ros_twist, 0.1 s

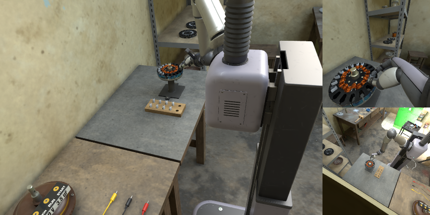R 333 -478 966, 79 2 -62, 5 -100 2, 3, tips 14 28 104, 13 51 105, 6 38 53, -9 37 47. Base. Camera 27 625 1586, 30 -73 -61, -95 -30 -11

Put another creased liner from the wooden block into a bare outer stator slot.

twist: {linear: {x: 0.013, y: 0.013, z: 0.046}, angular: {x: -0.07, y: -0.12, z: 0.18}}
gripper: {position: 0.006}
thumb: {thumb_x: 0.000, thumb_y: 0.000, thumb_z: 0.000}
index: {index_x: 0.000, index_y: 0.000, index_z: 0.000}
middle: {middle_x: 0.000, middle_y: 0.005, middle_z: 0.014}
ring: {ring_x: 0.000, ring_y: -0.011, ring_z: 0.020}
cmd_vel: {linear: {x: 0.000, y: 0.000}, angular: {z: 0.00}}
